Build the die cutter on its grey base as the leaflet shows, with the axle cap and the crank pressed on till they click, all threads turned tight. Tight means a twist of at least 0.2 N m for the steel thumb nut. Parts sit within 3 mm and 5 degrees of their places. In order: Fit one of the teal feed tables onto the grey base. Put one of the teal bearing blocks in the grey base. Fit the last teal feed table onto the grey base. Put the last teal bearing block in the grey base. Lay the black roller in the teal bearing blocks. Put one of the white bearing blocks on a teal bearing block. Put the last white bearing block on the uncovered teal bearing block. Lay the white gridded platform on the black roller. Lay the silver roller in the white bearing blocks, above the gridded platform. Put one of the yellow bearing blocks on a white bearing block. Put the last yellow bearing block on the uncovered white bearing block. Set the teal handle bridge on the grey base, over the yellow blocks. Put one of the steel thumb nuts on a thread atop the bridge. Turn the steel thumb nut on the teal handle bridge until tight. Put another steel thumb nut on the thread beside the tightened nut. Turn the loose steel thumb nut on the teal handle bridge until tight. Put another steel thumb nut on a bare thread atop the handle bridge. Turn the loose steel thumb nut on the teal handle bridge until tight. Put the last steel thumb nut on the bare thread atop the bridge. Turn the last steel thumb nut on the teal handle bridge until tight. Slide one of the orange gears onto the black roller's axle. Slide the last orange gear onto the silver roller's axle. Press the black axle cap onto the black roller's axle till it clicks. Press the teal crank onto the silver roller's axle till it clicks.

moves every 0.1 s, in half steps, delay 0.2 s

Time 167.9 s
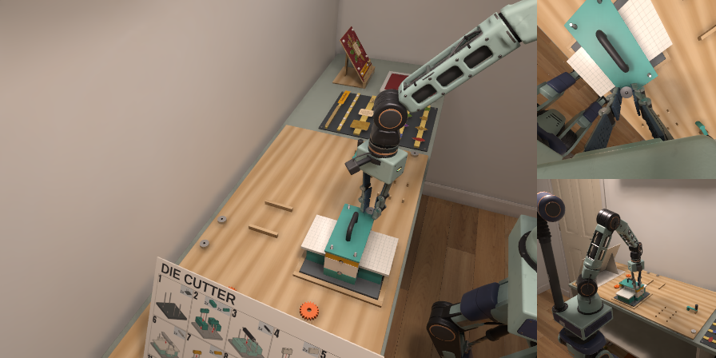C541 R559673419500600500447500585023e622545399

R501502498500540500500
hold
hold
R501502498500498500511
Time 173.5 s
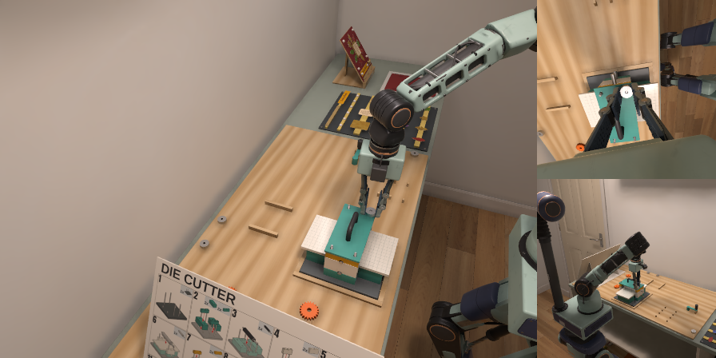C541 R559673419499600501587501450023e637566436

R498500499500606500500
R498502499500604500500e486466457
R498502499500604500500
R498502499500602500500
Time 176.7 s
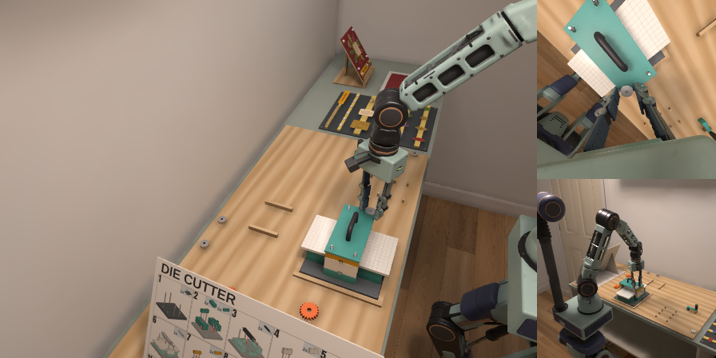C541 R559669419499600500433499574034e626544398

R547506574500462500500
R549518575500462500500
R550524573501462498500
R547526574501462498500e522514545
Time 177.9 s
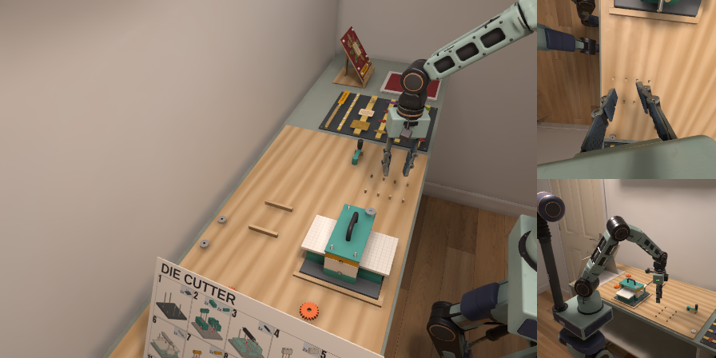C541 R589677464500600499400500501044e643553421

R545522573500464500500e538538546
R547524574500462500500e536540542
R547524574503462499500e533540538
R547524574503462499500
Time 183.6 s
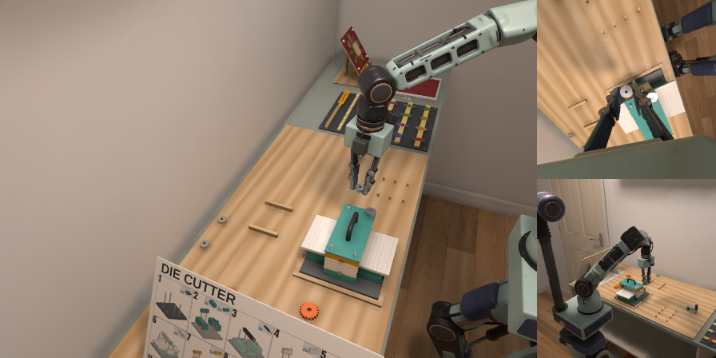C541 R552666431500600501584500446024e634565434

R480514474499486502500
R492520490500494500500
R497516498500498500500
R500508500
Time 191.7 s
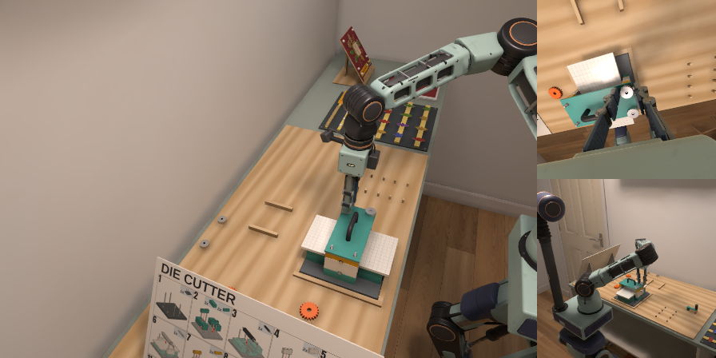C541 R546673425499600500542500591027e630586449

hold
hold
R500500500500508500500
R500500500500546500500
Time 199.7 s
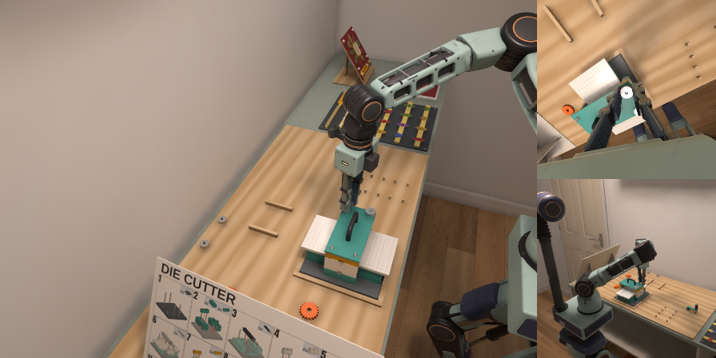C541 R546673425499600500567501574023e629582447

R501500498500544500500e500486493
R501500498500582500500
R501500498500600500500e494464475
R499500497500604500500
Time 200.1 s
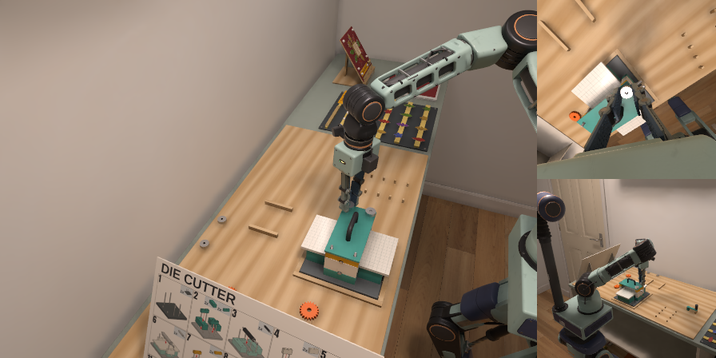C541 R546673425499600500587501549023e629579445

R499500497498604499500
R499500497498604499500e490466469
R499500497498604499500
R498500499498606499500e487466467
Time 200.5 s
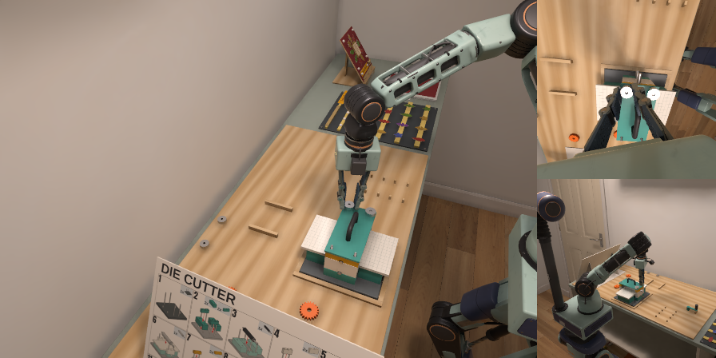C541 R547673425499600500596501473023e628571438

R498502499498602499500
R497502498498604499500e485470466
R497502498498604499500
R497502498498604499500e484474465
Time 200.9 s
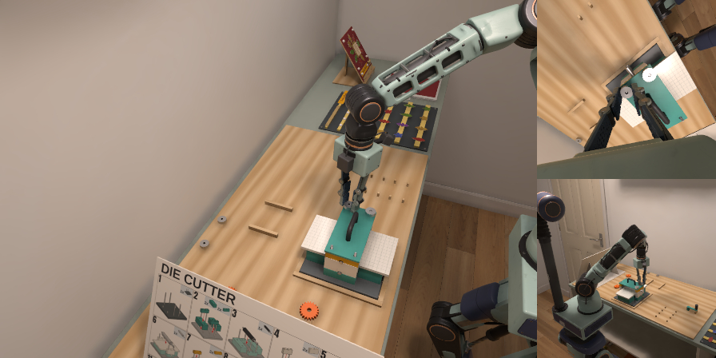C541 R547673425499600500549500413023e625563430

R497502498500604500500
R497502498500602500500e484478465
R496502500498604499500
R497502501498606499500
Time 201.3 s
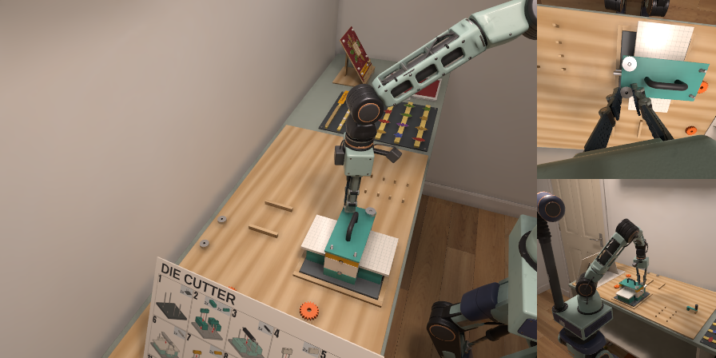C541 R547673425499600500473500404023e622557422

R497502501500604500500e484482468
R497502501500604500500
R497502501500602500500
R497502501500602500500
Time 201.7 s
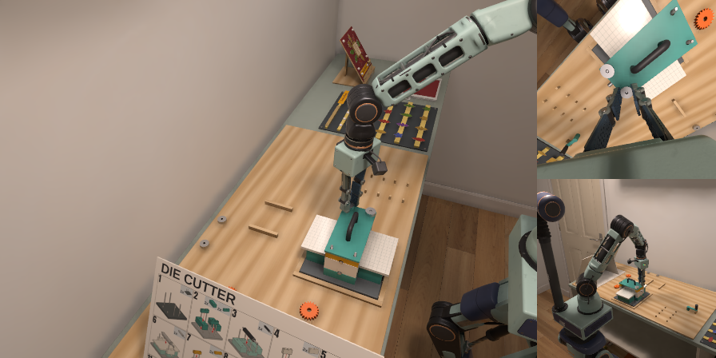C541 R547673425499600500412499452023e619553415

R497502501500604500500e486492473
R499502502501606498500
R499502502499606497500
R499502502498604499500
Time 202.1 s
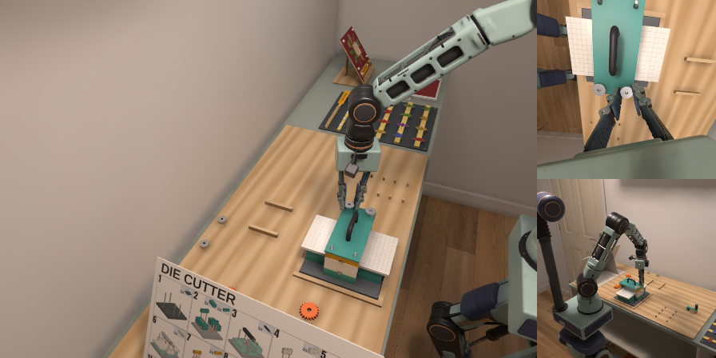C541 R546673425499600500404499528023e616551408

R500502500500604500500e489494480
R500502500501602498500
R500502500499604497500
R500502500499596497500
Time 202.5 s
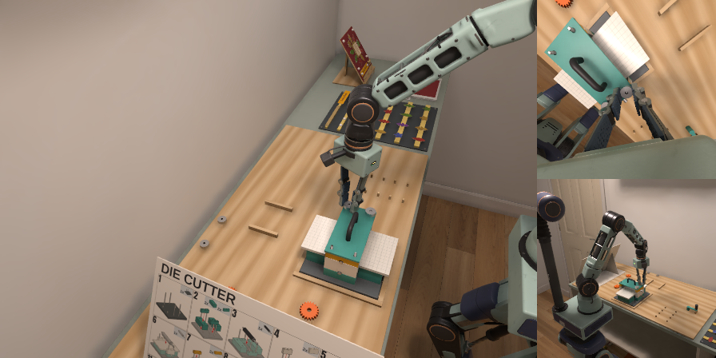C541 R546673425499600500452500587023e613549403

R500502500500560500500
R500502500500522500500
hold
hold
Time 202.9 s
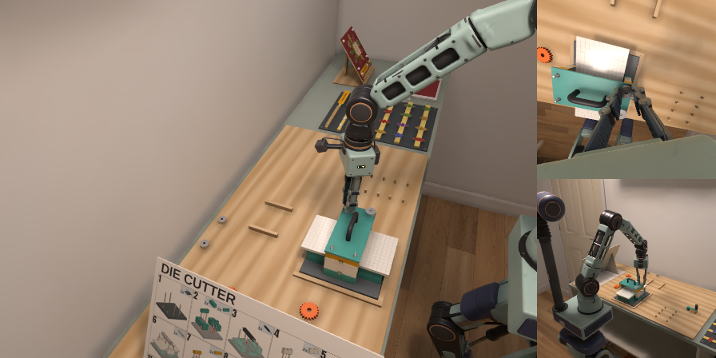C541 R546673425499600500496500600023e611549400

R501502498500500500511
hold
hold
hold
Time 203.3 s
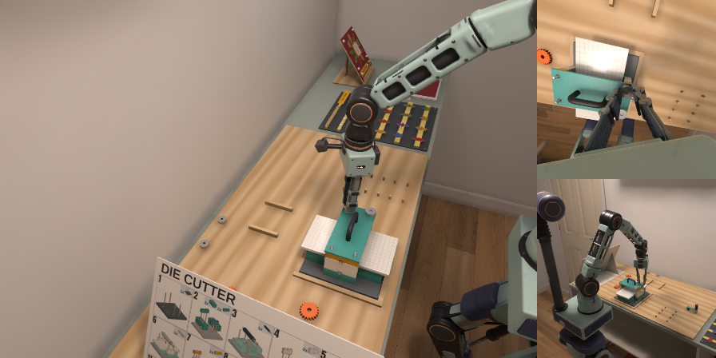C541 R546673425499600500497500600033e611549399

R499500502500492500500
R499500502500456500500
R500500500500416500500e512506523
R502500501500400500500
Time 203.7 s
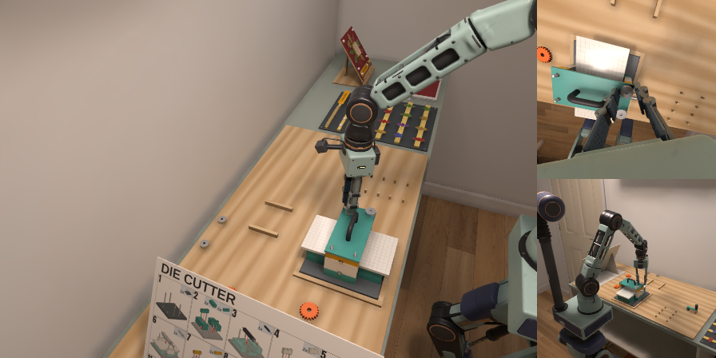C541 R546673425499600500483500598035e611549400

R502500501500396500500
R498498499500396500500
R498500499500396500500e513508529
R500500500499396502500
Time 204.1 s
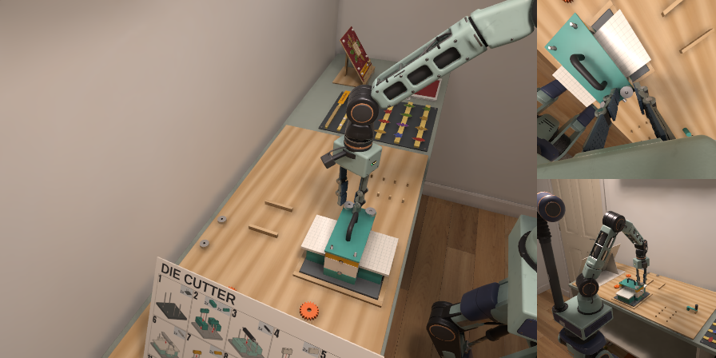C541 R546673425500600500419500558034e614550405

R502500501499396502500
R500500500502398501500e513510529
R500500500502396501500
R500500500500398500500
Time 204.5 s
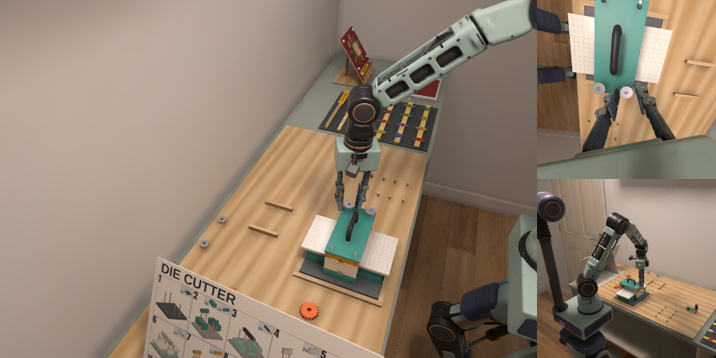C541 R546673425499600500401499483035e617552412

R500500500500396500500
R500500500500396500500e517520538
R500500500500398500500
R499500502500396500500
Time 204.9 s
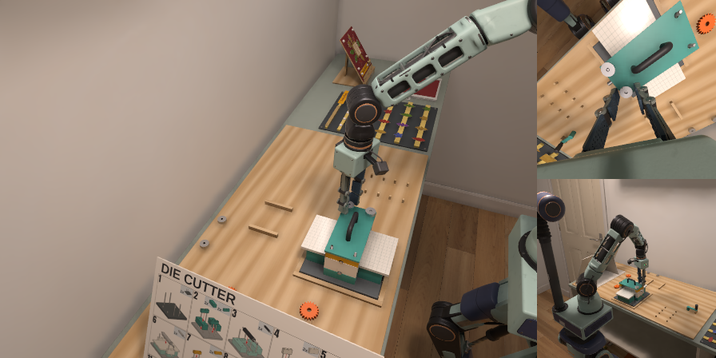C541 R546673425499600500442500419035e620555419

R500500500500396500500e514524539
R500500500500396500500
R502500501500398500500
R500500500500396500500e514532539
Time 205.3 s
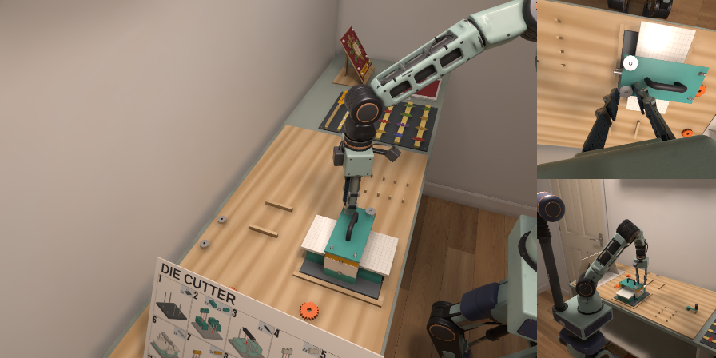C541 R546673425500600500516500401035e624561427

R500500500500396500500
R499500502502396501500
R500500500501396503500e513536538
R501500498500398500500
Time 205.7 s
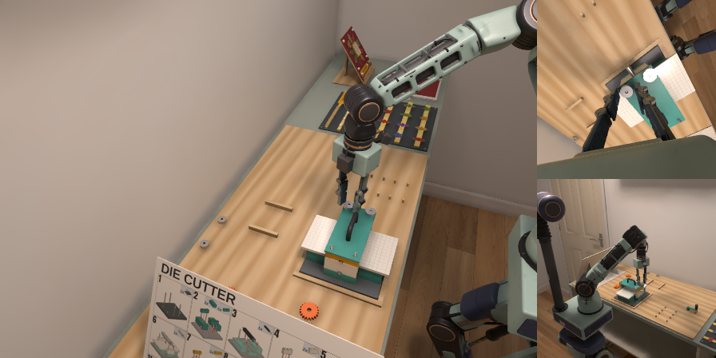C541 R546673425500600500582501442034e626567434

R500502500500396500500
R498502499500396500500e507542532
R500500500500396500500
R502500501500396500500
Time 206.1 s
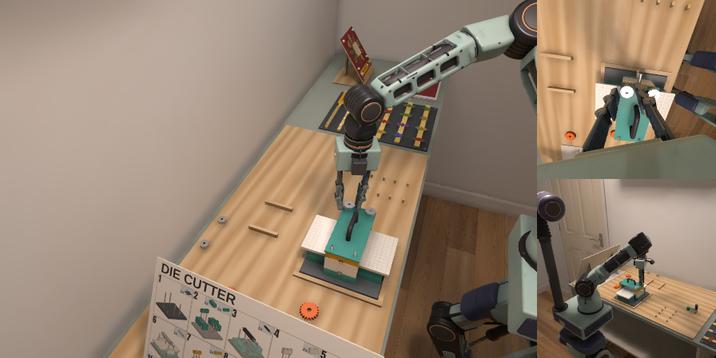C541 R546673425499600500599501516035e628576442

R500500500502406501500e505536524
R500500500502440501500
R500500500500478500500
hold
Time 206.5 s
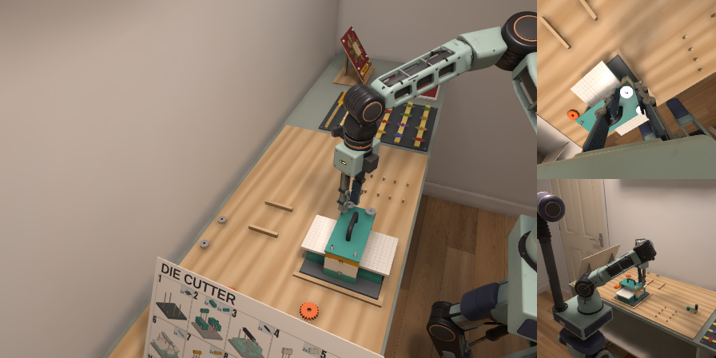C541 R546673425499600500569501573035e630583447

R498500499500502500466
R500500500
hold
hold
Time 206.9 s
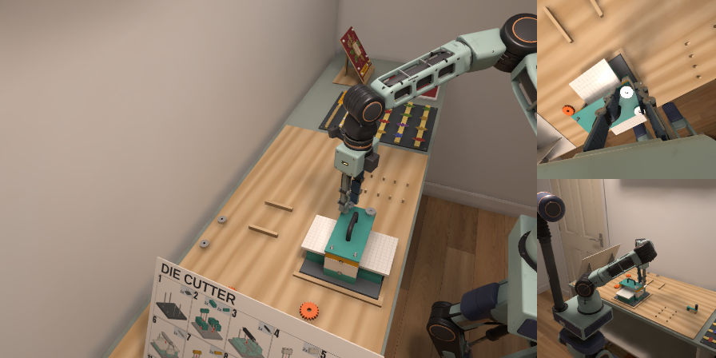C541 R546673425499600500568500573028e629583447

hold
hold
R500500500500506500500
R500500500500542500500
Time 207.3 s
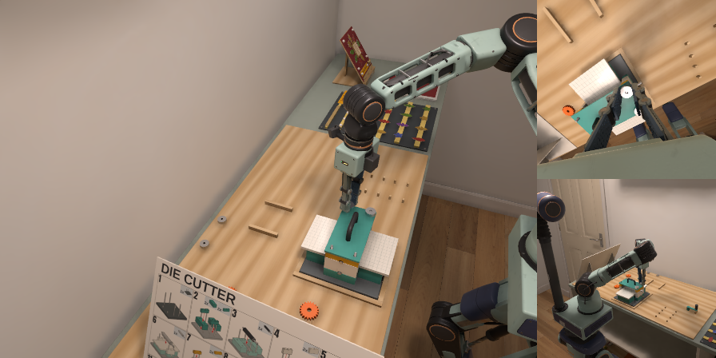C541 R546673425499600500568500573023e630583447

R500500500498582499500
R500500500498602499500e495466476
R500502500500604500500
R499502497500604500500
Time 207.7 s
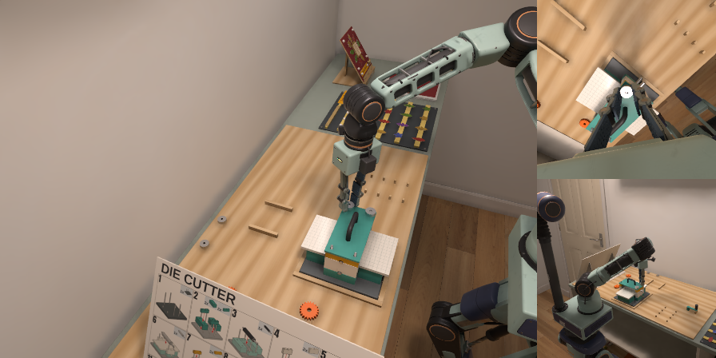C541 R546673425499600500595501531023e629577443

R498502499498604499500e491464472
R498502499498604499500
R498502499500604500500e489468468
R498502499501604498500
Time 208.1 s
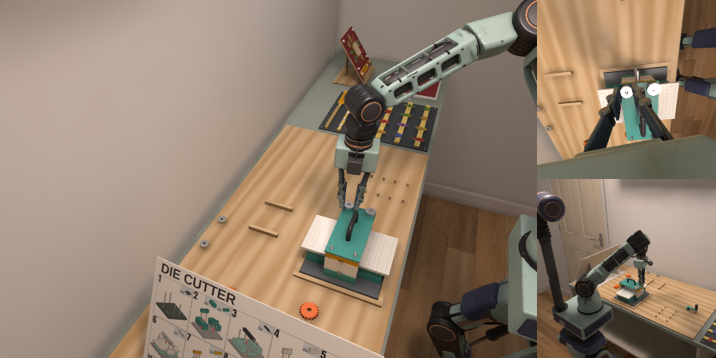C541 R547673425499600500589501454023e627569436

R498502499498604499500
R498502499498604499500e485470466
R498502499500604500500
R497502498500604500500e484476465
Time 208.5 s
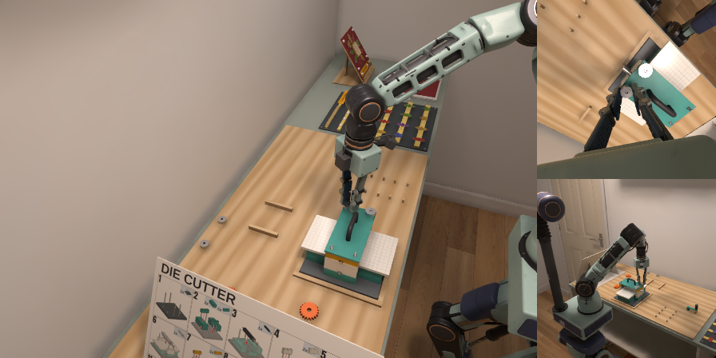C541 R547673425499600500531500405023e625562429

R497502498498602499500
R497502501498604499500
R497502501500604500500
R497502501500602500500e484484468
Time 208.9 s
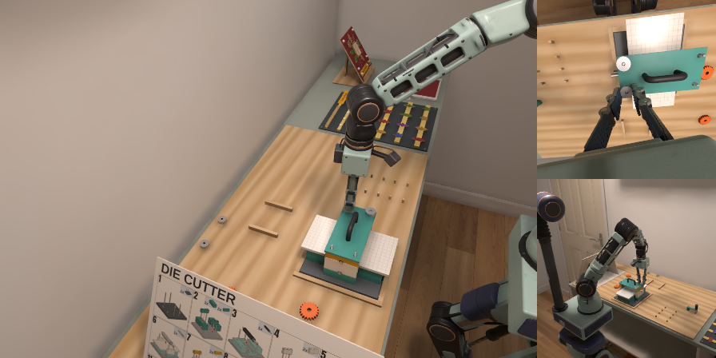C541 R547673425499600500454499411023e621556420

R497502501500604500500
R497502501500604500500
R497502501500604500500e486490473
R497502501498604499500
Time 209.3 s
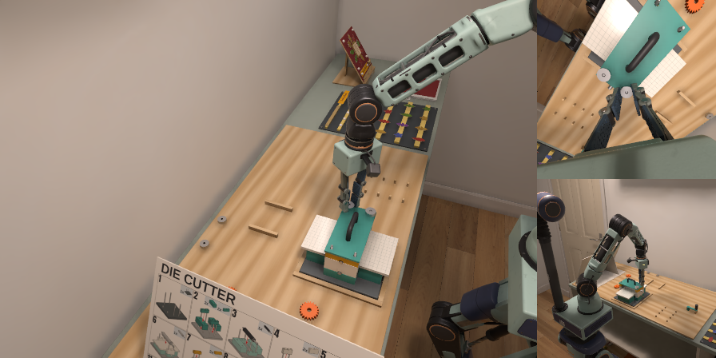C541 R547673425499600500405499469023e618552413

R499502502498604499500
R499502502501604498500
R500502500501604498500
R500502500499604497500e486494480
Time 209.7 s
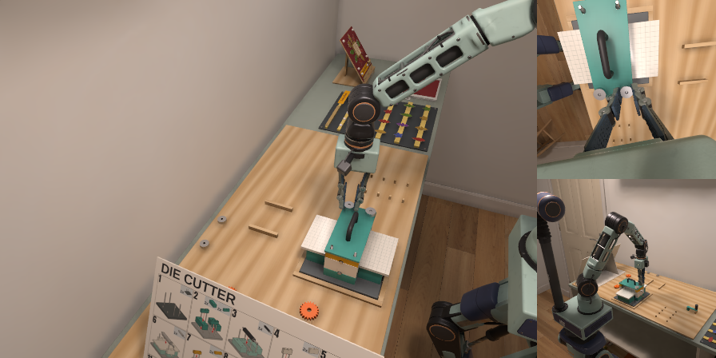C541 R546673425499600500411499545023e615550407

R500502500499604497500
R500502500498604499500
R500502500500596500500
R500502500501560498500
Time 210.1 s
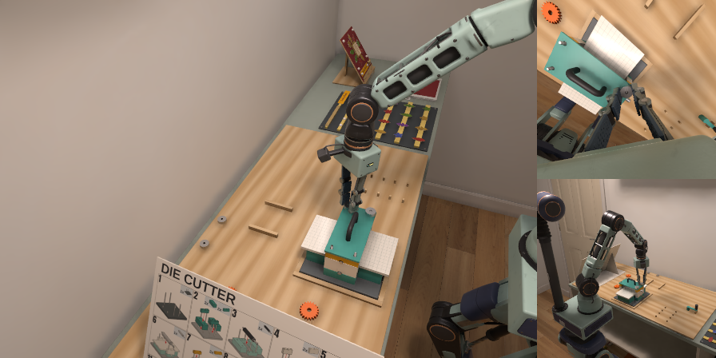C541 R546673425499600500469500595023e612549401

R500502500501522498500
hold
hold
R500502500500498500511
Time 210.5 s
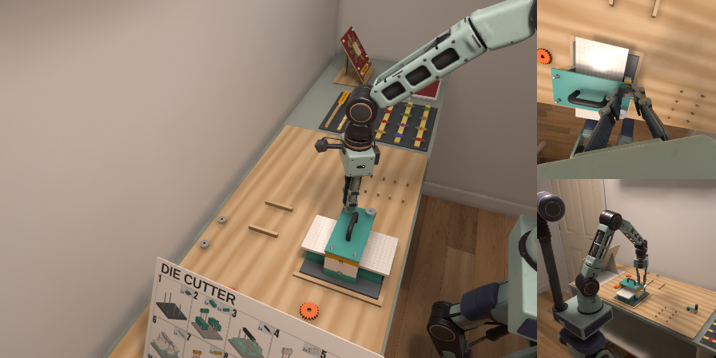C541 R546673425499600500496500600023e611549399

hold
hold
hold
R500500500500492500500e505502508
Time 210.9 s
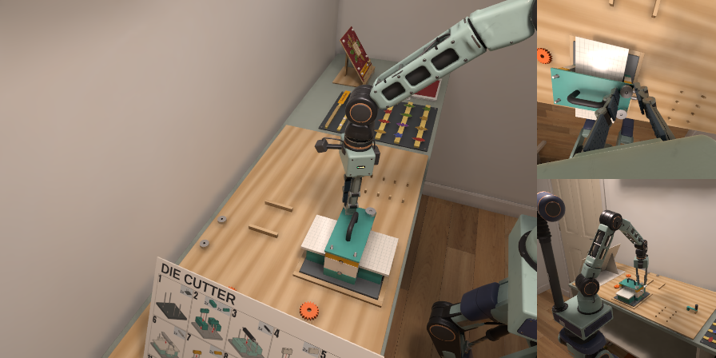C541 R546673425499600500496500600035e611549399

R500500500500456500500e509504517
R500500500500418500500
R500500500500402500500
R500500500500398500500
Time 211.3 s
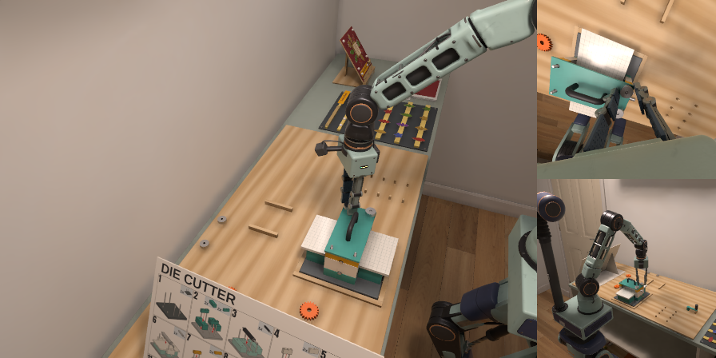C541 R546673425499600500464500593035e612549402

R500500500500396500500e514506527
R500500500499396502500
R500500500499396502500
R500500500500396500500
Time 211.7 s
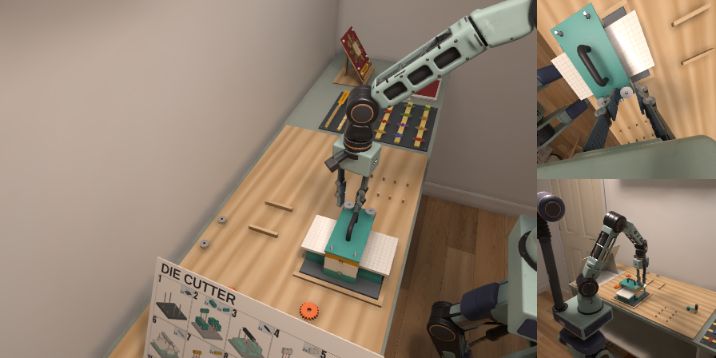C541 R546673425499600500409500541034e615551408

R500500500500396500500e514512531
R499500502500396500500
R502500501502398501500e517514533
R501500498502398501500
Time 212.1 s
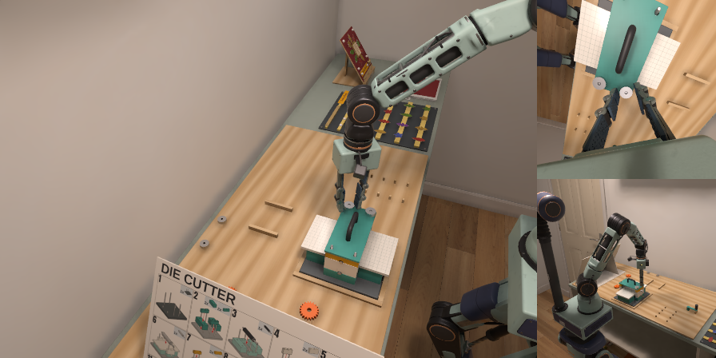C541 R546673425500600500407500464034e618553414

R500500500500396500500
R500500500500396500500
R500500500500398500500e516524540
R500500500500398500500
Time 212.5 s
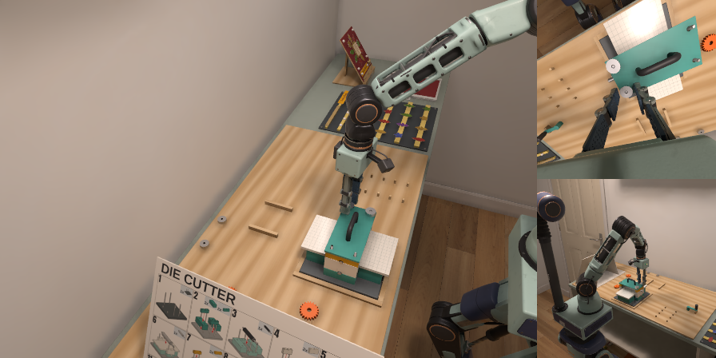C541 R546673425499600500459500409035e621556420

R499500502500398500500
R500500500500396500500
R500500500500398500500e515532541
R500500500500396500500
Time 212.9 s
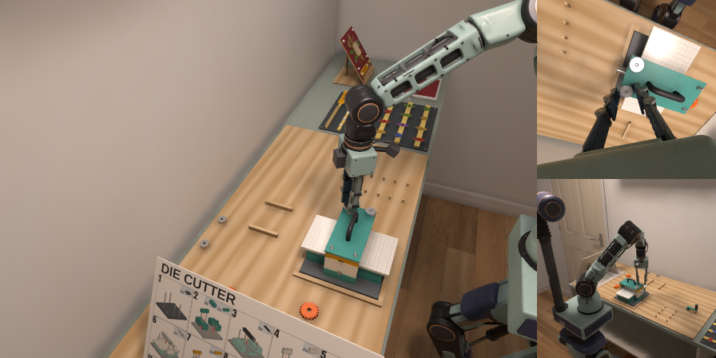C541 R546673425499600500535500406035e624562429

R500500500500394500500
R500500500500396500500e512536535
R500500500500398500500
R500502500500398500500e510538534
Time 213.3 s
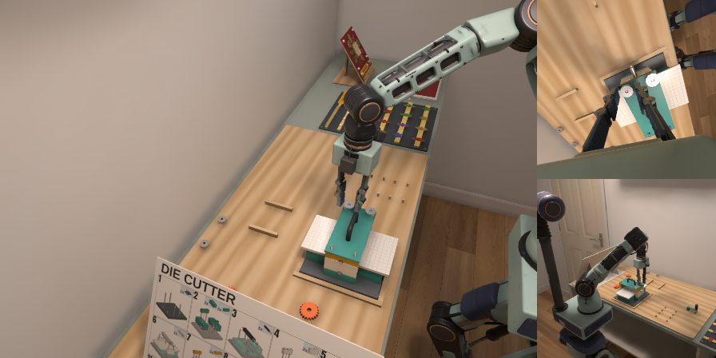C541 R546673425500600500591500460035e627570437

R500500500502396501500
R500500500502396501500
R500500500500396500500e507540527
R500500500500404500500
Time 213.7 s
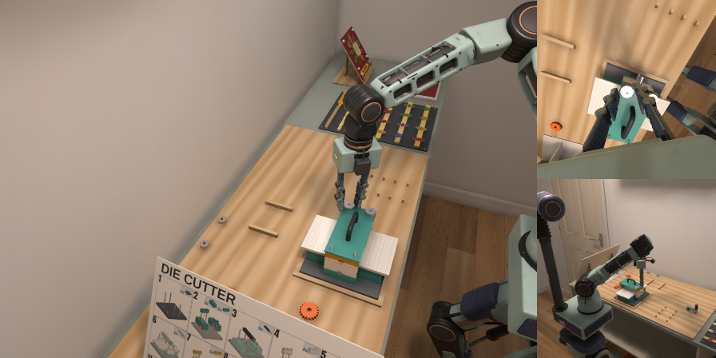C541 R546673425499600500593501536034e629577443

R500500500500440500500
hold
R500500500
R500500500500500500466
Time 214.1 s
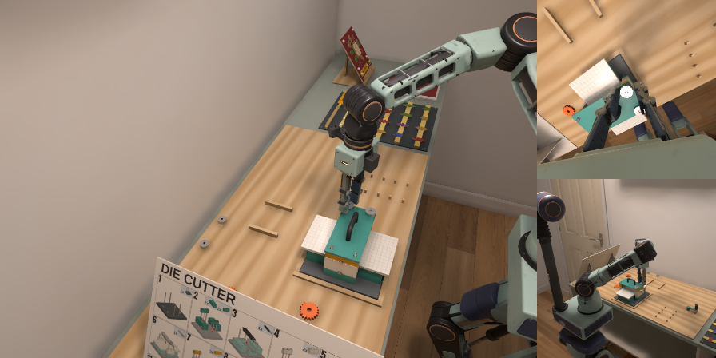C541 R546673425499600500567500574035e629583447

R500500500
hold
hold
hold
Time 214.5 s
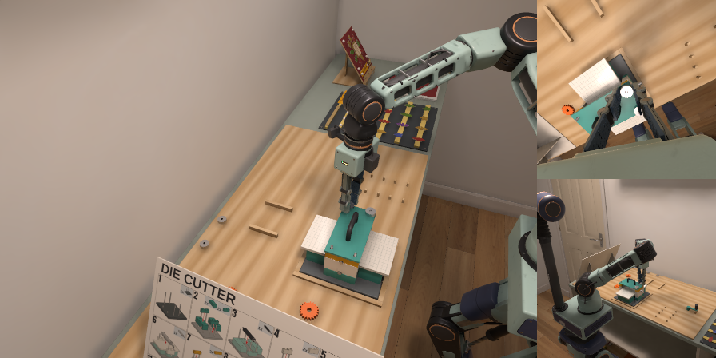C541 R546673425499600500567500574024e629582447

hold
R500500500500508500500
R500500500500544500500e500488493
R500500500500580500500
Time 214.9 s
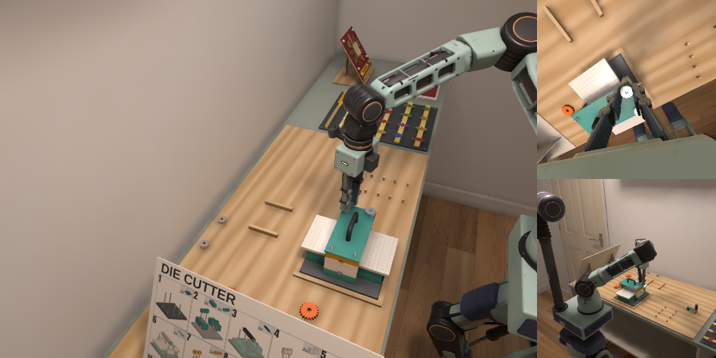C541 R546673425499600500569500572023e629582446

R500500500500598500500
R500500500498600499500e495466476
R498502499498602499500
R498502499500600500500e493468473
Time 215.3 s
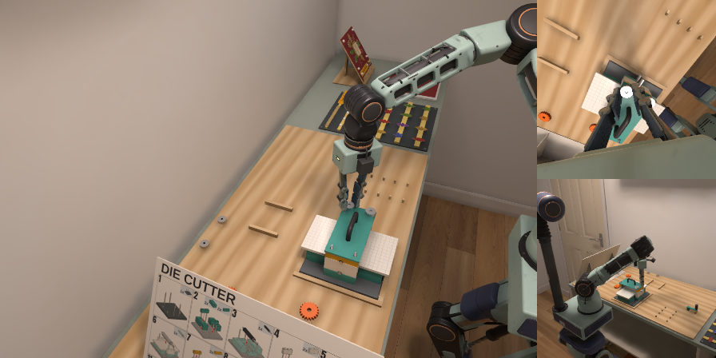C541 R546673425499600500599501513023e629575442

R498502499500600500500
R498502499500602500500
R498502499500600500500e487466467
R498502499498600499500
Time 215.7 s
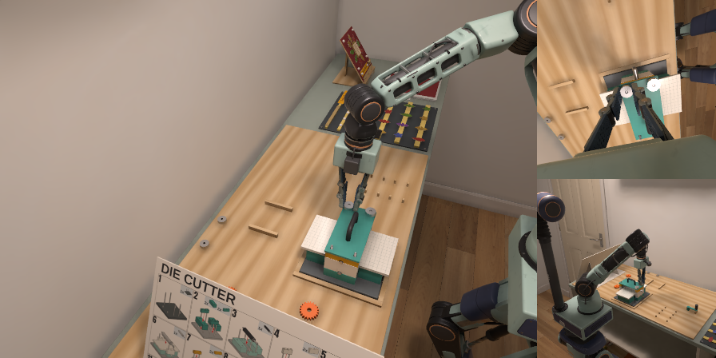C541 R547673425499600500581501441023e627568435

R498502499498602499500
R498502499498602499500e486472464
R498502499501600498500
R498502499499600497500e483478467
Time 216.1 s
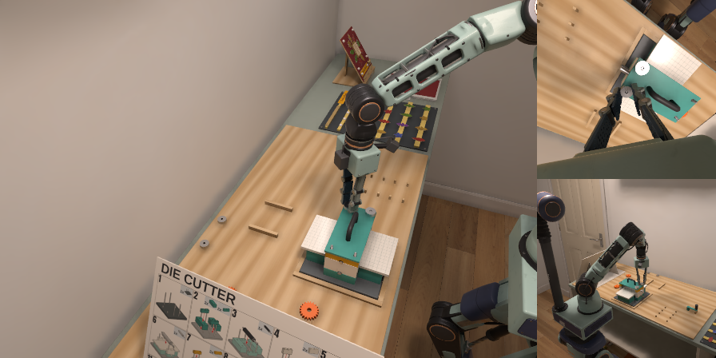C541 R547673425499600500518500402023e624561427

R498502499498602499500
R498502499500602500500e487482467
R498502499500600500500
R498502499500600500500
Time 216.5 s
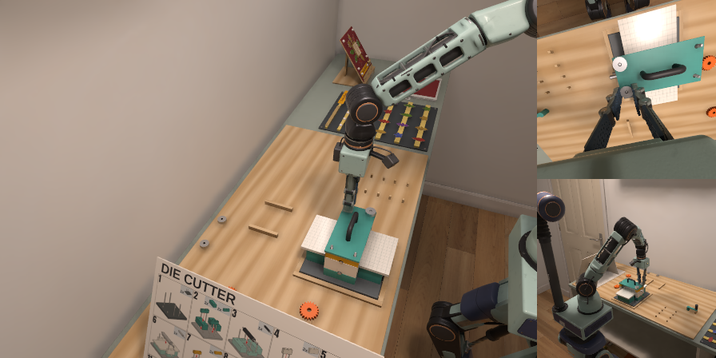C541 R547673425499600500444499417023e621556420

R498502499500602500500
R498502499500602500500e485488475
R498502499500600500500
R497502501498594499500
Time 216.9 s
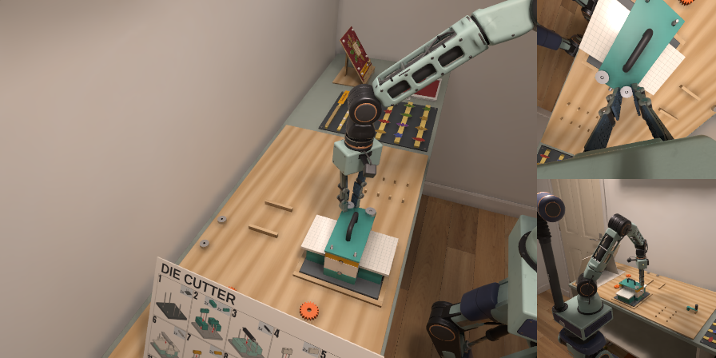C541 R547673425499600500402499478023e618552412

R499502502498558499500
R500502500500520500500
hold
hold
